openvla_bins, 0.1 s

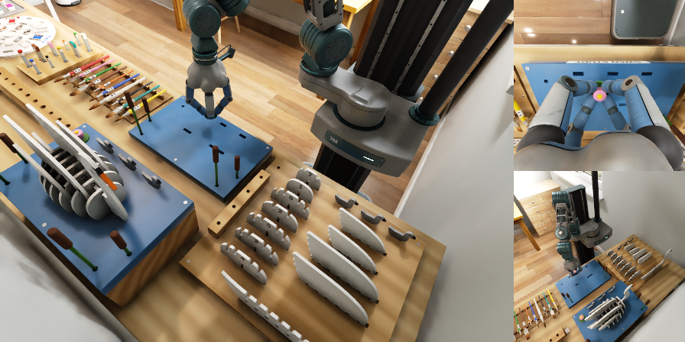R -134 -177 824, -6 60 79, 15 79 -59, 18, tips 0 -18 157, 18 0 157, 0 19 157, -18 0 157. Base. Camera 1491, 7 -60 -80

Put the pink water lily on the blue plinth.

112 119 134 128 128 128 5 128 128 128 128 128 128 128 128 128 128 128 128 128 128 128
